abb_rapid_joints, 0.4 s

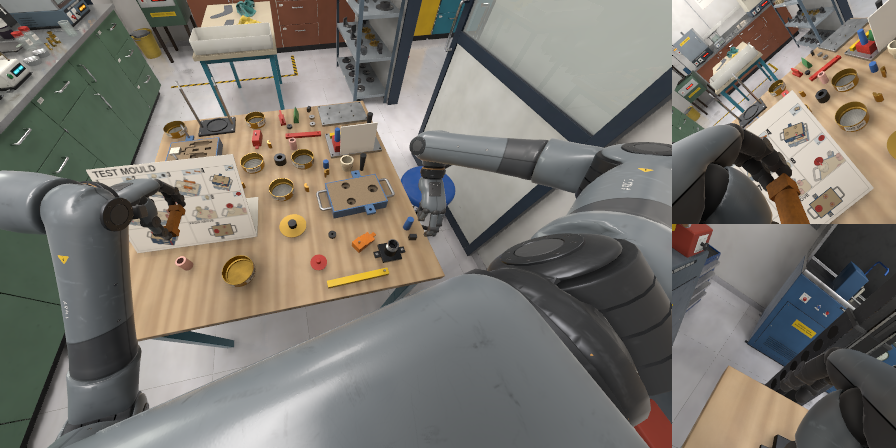R joints 26 81 -49 98 105 -95 -141, 369 -436 997, 0 1 -100, -93 36 1, 96, tips 17 -10 123, 29 103 125, 6 104 125, -13 40 67. L joints 10 24 -8 134 25 -99 14, 501 212 1179, 0 0 -100, -97 26 -1, 68, tips 17 -2 124, 27 -86 125, 6 -86 125, -14 -43 56. Torso joints 852. Base. Head -22 58. Camera 113 -25 1592, 49 -19 -85, -37 -93 0
T_ROB_R: MoveAbsJ [26.1,81.1,-49.3,97.7,104.8,-95.2,-140.8], vmax, fine, tool0;
T_ROB_R: g_MoveTo 96.0;
T_ROB_R: Set_thumb [17.0,-10.0,122.8];
T_ROB_R: Set_index [28.7,102.6,124.5];
T_ROB_R: Set_middle [5.6,103.7,124.6];
T_ROB_R: Set_ring [-13.1,40.2,66.6];
T_ROB_L: MoveAbsJ [10.4,23.6,-7.5,133.9,24.6,-99.3,14.0], vmax, fine, tool0;
T_ROB_L: g_MoveTo 67.6;
T_ROB_L: Set_thumb [16.7,-2.2,124.0];
T_ROB_L: Set_index [27.2,-86.4,124.8];
T_ROB_L: Set_middle [5.6,-86.3,124.7];
T_ROB_L: Set_ring [-13.6,-43.0,56.3];
Set_torso [851.8];
Set_base [0.0,0.0,0.0];
Set_head [-21.8,58.5];

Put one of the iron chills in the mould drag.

T_ROB_R: MoveAbsJ [26.0,74.0,-53.5,90.3,99.8,-91.2,-143.1], vmax, fine, tool0;
T_ROB_R: g_MoveTo 61.4;
T_ROB_R: Set_thumb [17.1,7.3,124.1];
T_ROB_R: Set_index [26.9,82.4,124.7];
T_ROB_R: Set_middle [5.6,83.3,124.5];
T_ROB_R: Set_ring [-13.1,40.2,66.5];
T_ROB_L: MoveAbsJ [10.4,23.6,-7.4,134.1,24.7,-99.5,14.0], vmax, fine, tool0;
T_ROB_L: g_MoveTo 52.9;
T_ROB_L: Set_thumb [16.8,-12.9,123.9];
T_ROB_L: Set_index [27.2,-81.3,124.9];
T_ROB_L: Set_middle [5.6,-80.0,123.5];
T_ROB_L: Set_ring [-13.5,-43.0,56.2];
Set_torso [850.9];
Set_base [-0.2,0.0,0.0];
